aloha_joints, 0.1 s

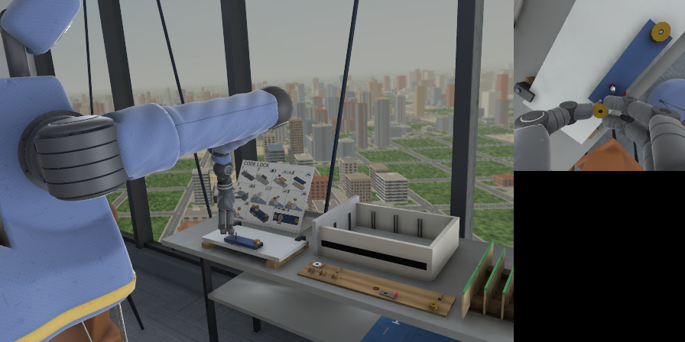R joints 94 -6 -113 78 -63 5 -46, 756 283 85, 7 9 -99, -74 -66 -11, 12, tips 0 -20 158, 15 15 160, -15 15 160. Torso joints 741. Base. Camera -163 -959 684, 64 73 -23, 74 -67 -8
[1.645, -0.111, -1.964, 1.362, -1.095, 0.088, -0.801, 0.08, 0.000, -0.020, 0.158, 0.015, 0.015, 0.160, -0.015, 0.015, 0.160, 0.741, 0.000, 0.000, 0.000]

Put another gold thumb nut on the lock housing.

[1.641, -0.191, -1.994, 1.234, -1.178, 0.197, -0.849, 0.00, 0.000, -0.016, 0.157, 0.015, 0.013, 0.158, -0.015, 0.012, 0.159, 0.741, 0.000, 0.000, 0.000]
